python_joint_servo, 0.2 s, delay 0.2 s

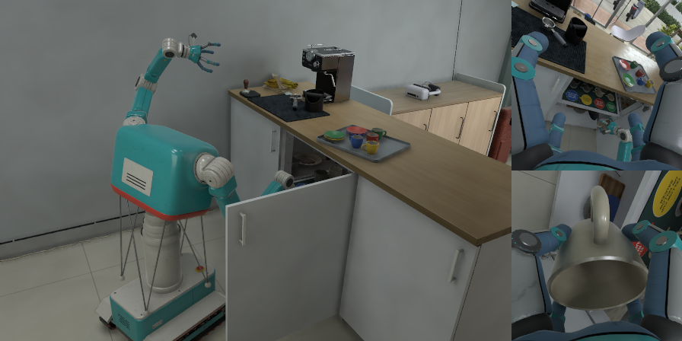R joints 30 4 16 112 3 -93 37, 559 -333 555, 57 -2 -82, 60 -67 43, 71, tips 0 -41 123, 41 0 123, 0 43 123, -42 0 123. L joints 116 68 -28 108 -103 82 30, 491 163 1179, 84 -48 -24, 10 -31 95, 120, tips 0 67 123, 66 0 123, 0 -66 123, -67 0 123. Torso joints 158. Base. Camera -989 -1386 1618, 68 59 -43, 66 -75 3
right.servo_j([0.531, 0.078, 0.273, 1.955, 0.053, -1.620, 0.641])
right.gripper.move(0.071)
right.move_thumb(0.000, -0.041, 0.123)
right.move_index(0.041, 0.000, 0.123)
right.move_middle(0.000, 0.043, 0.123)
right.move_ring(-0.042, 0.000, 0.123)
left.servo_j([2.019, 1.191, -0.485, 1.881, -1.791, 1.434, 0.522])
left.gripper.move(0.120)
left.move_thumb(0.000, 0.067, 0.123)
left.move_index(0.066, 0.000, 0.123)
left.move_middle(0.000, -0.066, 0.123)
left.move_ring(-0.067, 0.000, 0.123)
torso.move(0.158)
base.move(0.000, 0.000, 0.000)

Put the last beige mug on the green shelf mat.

right.servo_j([0.533, 0.079, 0.273, 1.952, 0.053, -1.620, 0.641])
right.gripper.move(0.056)
right.move_thumb(0.000, -0.029, 0.120)
right.move_index(0.020, 0.003, 0.118)
right.move_middle(0.001, 0.021, 0.118)
right.move_ring(-0.022, 0.003, 0.119)
left.servo_j([2.017, 1.190, -0.487, 1.879, -1.793, 1.432, 0.521])
left.move_index(0.067, 0.000, 0.123)
left.move_middle(0.000, -0.067, 0.123)
left.move_ring(-0.066, 0.000, 0.123)
base.move(0.019, 0.000, -0.004)
